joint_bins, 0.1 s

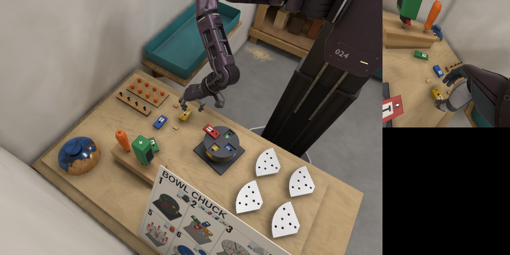R joints 94 71 -132 122 38 -81 133, 383 -367 124, 0 0 -100, 42 -91 0, 40, tips 13 13 105, 20 66 105, 5 66 106, -8 34 56, -18 32 50. Torso joints 802. Base. Camera 820 -94 854, -43 -27 -86, -56 83 2

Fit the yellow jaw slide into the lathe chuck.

127 125 126 121 135 128 139 127 128 128 128 128 128 128 128 128 128 128 128 128 128 128 128 129 128 128 128
